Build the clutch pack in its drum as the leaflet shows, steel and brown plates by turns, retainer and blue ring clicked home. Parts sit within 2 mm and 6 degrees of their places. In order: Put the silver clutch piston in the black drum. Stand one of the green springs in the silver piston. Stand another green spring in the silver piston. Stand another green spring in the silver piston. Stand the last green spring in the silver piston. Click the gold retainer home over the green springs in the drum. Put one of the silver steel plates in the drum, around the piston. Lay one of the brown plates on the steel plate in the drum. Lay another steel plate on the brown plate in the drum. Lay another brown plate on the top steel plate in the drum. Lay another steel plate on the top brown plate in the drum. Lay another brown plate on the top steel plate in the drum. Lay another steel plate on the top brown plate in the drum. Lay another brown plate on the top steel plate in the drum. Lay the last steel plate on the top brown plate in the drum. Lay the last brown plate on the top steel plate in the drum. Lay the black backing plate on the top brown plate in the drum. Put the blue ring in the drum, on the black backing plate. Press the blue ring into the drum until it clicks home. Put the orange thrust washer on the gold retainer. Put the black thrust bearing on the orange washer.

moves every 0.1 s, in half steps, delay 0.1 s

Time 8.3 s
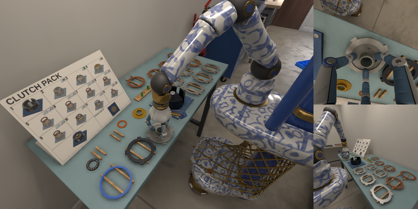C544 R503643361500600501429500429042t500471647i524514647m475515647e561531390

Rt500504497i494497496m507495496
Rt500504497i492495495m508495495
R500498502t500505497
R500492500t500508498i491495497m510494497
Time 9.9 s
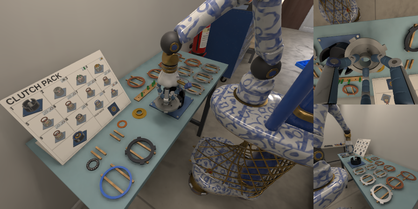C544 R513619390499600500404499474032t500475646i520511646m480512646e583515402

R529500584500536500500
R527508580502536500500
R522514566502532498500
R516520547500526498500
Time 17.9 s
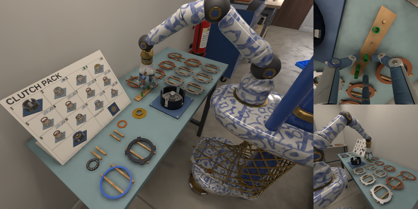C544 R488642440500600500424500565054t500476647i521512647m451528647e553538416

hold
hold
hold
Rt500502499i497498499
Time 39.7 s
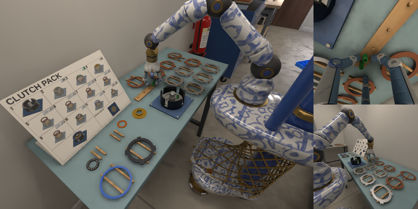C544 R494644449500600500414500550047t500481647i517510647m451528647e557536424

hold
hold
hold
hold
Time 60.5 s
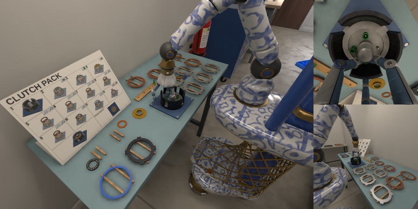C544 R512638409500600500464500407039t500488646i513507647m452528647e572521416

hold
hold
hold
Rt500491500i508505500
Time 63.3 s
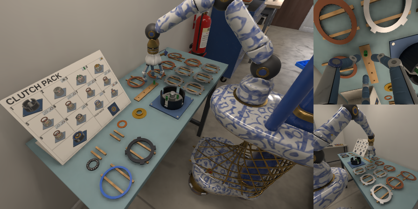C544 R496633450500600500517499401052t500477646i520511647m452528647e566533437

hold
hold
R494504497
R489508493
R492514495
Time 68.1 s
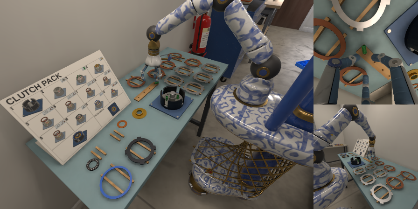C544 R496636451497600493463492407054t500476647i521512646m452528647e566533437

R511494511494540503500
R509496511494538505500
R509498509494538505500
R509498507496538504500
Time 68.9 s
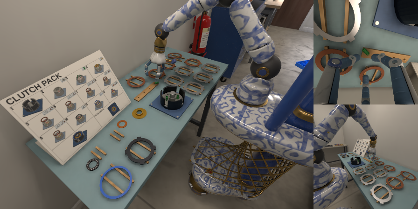C544 R499635454486599491419483444054t500476647i521512646m452528647e571528436

R507504505496536504500
R504502504498530504500
R502502502498522504500
R502502500500512502500
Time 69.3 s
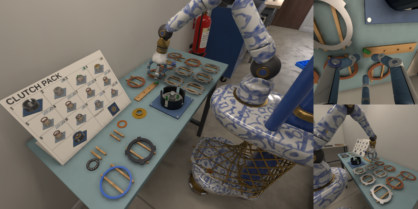C544 R500636455481598493408480466054t500476647i521512646m452528647e572527434

hold
hold
R500500500
hold
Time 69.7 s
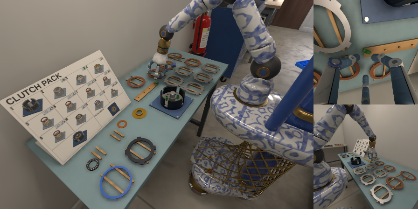C544 R500636455480598494407479469054t500476647i521512646m452528647e572527434

hold
Rt500496500i497498500m509495500
Rm518490501
Rm517490501
Rm516491501
Rm516491499
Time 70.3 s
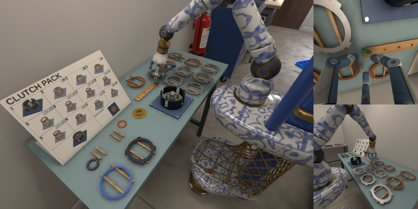C544 R500636455480598494407479469042t500472647i518511646m467519648e572527434

Rm513493499
hold
hold
hold
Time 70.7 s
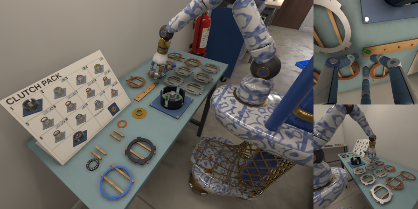C544 R500636455480598494407479469032t500472647i518510646m481511647e572527434

R511504493500498500500
R519508486498496500500
R515514489498496500500
R506520497
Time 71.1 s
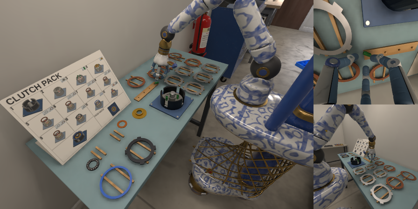C544 R503637453480598493408479468031t500472647i518510646m482511647e573526434

R502528500
R502532500
R500528500
R500518500
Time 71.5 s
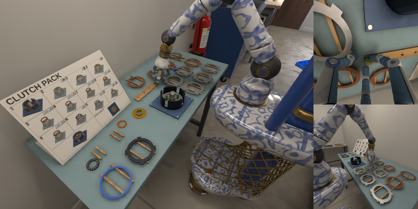C544 R503644453480598492408479467031t500472647i518510646m482511647e571529436

R500508500
Rt500499500
Rt500498500m500499499
Rt500497500
Rm500498499
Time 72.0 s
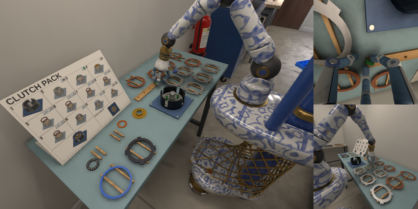C544 R503645453480598493408479467030t500472646i518510646m482509646e571529436

Rt500496501m500499500
Rt500496502m500500501
R502500500
R502498500t500496503m500501501
Rm500502500
Rt500497502m500501500
Rt500498500
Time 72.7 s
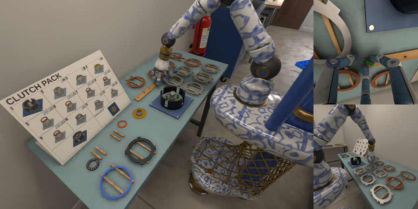C544 R503644453480598493408479467031t500472648i518510646m482511647e571529436

Rt500498499
Rt500498498i494496500m506496500
Rt500499498
Rt500500498
Rt500501500m506496499
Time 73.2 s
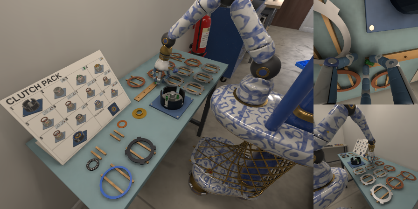C544 R503645453480598493408479467025t500470646i514508647m486508647e571529436

Rt500501501m507495498
Ri498500500m508495498
Ri496500500m507496497
Ri494500499m505498497
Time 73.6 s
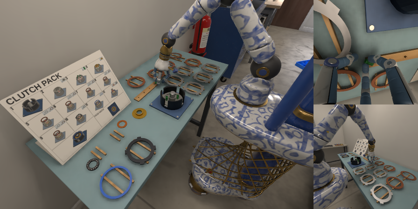C544 R503645453480598493408479467021t500471646i514507647m490505647e571529436

Ri491500498m503500498
Ri490500497m501503498
Ri489500495m500505498
Ri489500494m500506498
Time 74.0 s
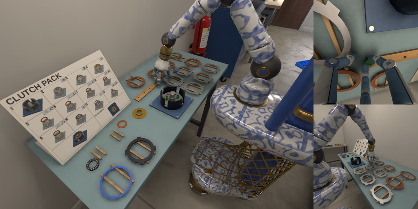C544 R503645453480598492408479467021t500472646i512507648m488506646e571529436

Ri491499494m502505499
R500496500i494498495m506502499
R500478500502500498500i500497498m510497499
R500458498502498496500
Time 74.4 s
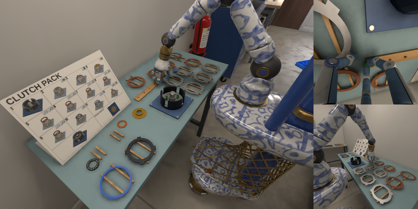C544 R503644453480598492408479467022t500472646i507507644m485512647e571528435

R499444490505490490500
R496444482508482481500
R493446468510478475500
R494450458512478473500
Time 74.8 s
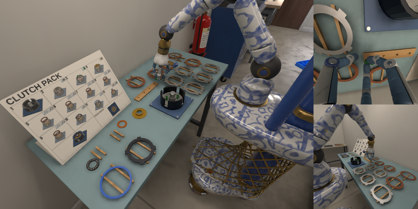C544 R503633450490599496410489459020t500472646i511505644m490509647e572525429

R495458448516476473500
R495466442518476472500
R492472436518476472500
R494478434518476472500
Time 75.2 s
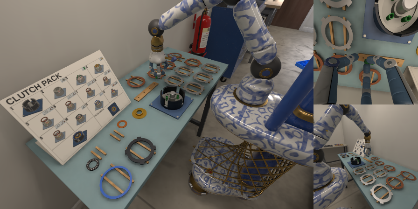C544 R503624440509599507418512444020t500472646i511505644m490509647e567526420

R496484432520476474500
R496490432520474476500
R496494430522474478500
R496500430522476478500
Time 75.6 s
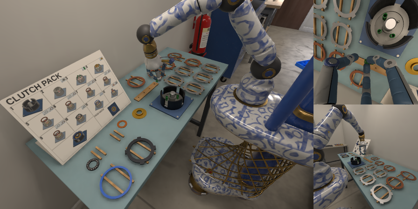C544 R502621426524594524434534433020t500472646i511505644m490509647e560530410

R496504430524476480500
R496508432524476482500
R498512432524476482500
R498516432525476484500
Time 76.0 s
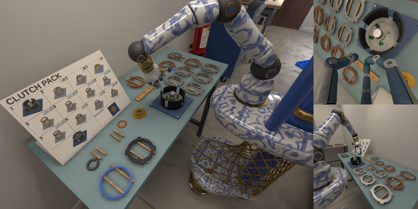C544 R501622412531584545452554431020t500472646i511505644m490509647e554537397

R498520434527476484500
R498524436527476486500
R499532438529476487500
R499538442529476489500
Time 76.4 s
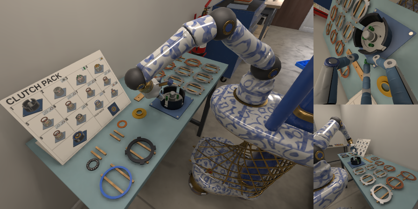C544 R501626399530570565471572436020t500472646i511505644m490509647e549547383

R499546448529476489500
R500550458529476491500
R501550470530476493500
R502546480528476494500
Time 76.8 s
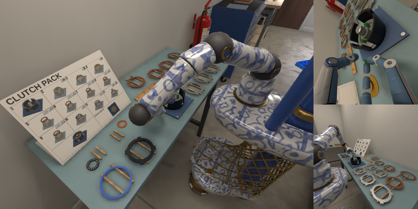C544 R500635389521552583487586450020t500472646i511505644m490509647e547561370

R503538488524480496500
R501530494516486499500
R500516498508492499500
R500506502
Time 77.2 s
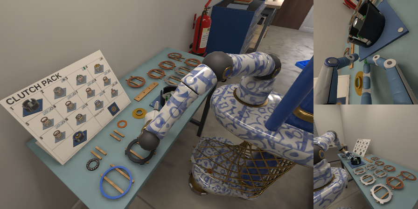C544 R500642387512538592495593462020t500472646i511505644m490509647e547569364

hold
hold
hold
R500500500
R500504500
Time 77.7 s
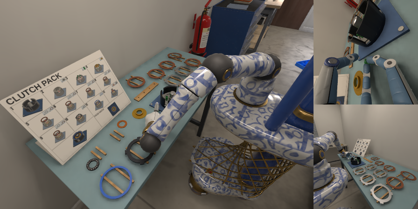C544 R500642387511538592495593463020t500472646i511505644m490509647e547569364

R500506500
R500506500
R500506500
R502506500
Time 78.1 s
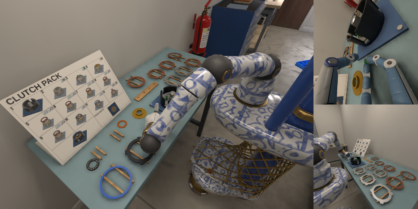C544 R500644387511538592496593463020t500472646i511504644m490508647e547570364

R500498500
hold
hold
hold
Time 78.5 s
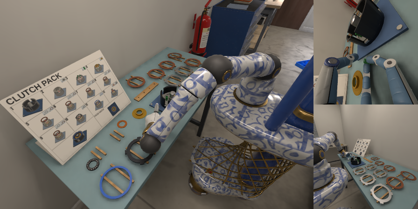C544 R500644387511538592496593463020t500472646i511504644m490508647e547570364

hold
hold
R500500498
R499500494
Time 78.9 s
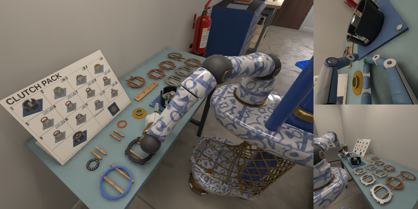C544 R500644387511538592495593463020t500472646i512504644m490508647e547570363

R501500492
R501500492
hold
R500500498
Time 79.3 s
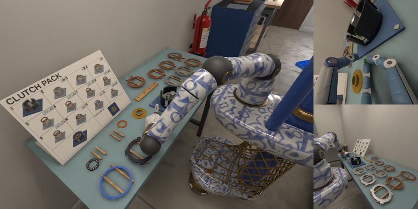C544 R500644385511538592495593463020t500472646i512504644m490508647e547571363

hold
hold
Ri510506499m492505500
Ri510506498m489506499
Ri510506498m489506498
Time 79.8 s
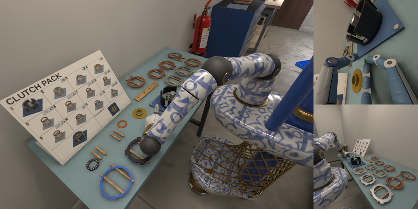C544 R500644385511538592495593463024t500472646i514506643m488510647e547571363

Ri506504501m494502500
Ri501502503m499499501
Ri498500503m501497503
Rm504495503
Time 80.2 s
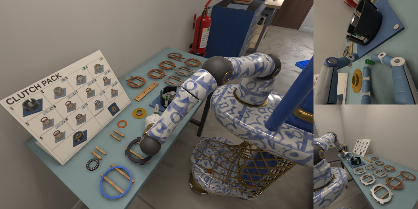C544 R500644385511538592495593463035t500471646i522511644m480513646e547571363

Ri497499501m502498501
Rm501500499
Ri499500501
Ri499500501
hold
